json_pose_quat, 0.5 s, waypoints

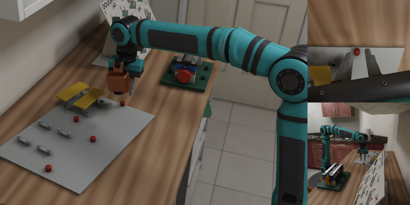R 722 -84 65, 0 -1 -100, -97 -25 0, 26. Camera 91 934 807, 38 -74 -55, -87 -49 6
{"arm": {"position": [0.722, -0.084, 0.065], "rotation": [0.004, 0.792, -0.610, 0.003], "gripper": 0.026}}

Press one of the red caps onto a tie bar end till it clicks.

{"arm": {"position": [0.726, -0.072, 0.046], "rotation": [0.001, 0.792, -0.610, 0.002]}}
